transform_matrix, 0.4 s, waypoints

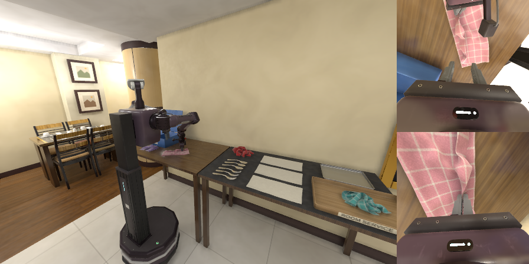R 539 19 24, 26 22 -94, 72 61 34, 2. L 460 150 163, 4 -10 -99, -94 -34 0, 41. Base. Camera -658 -1016 656, 80 54 -26, 55 -83 -3
right matrix: -0.647 0.718 0.257 0.539 0.762 0.609 0.220 0.019 0.002 0.338 -0.941 0.024; gripper: 0.002
left matrix: 0.341 -0.939 0.036 0.460 -0.934 -0.343 -0.096 0.150 0.103 -0.001 -0.995 0.163; gripper: 0.041
base: 0.000 0.000 0.000

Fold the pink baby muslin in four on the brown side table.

right matrix: -0.648 0.739 0.187 0.540 0.762 0.628 0.160 0.016 0.001 0.246 -0.969 0.047; gripper: 0.037
left matrix: 0.341 -0.939 0.036 0.460 -0.934 -0.343 -0.096 0.149 0.102 0.000 -0.995 0.163
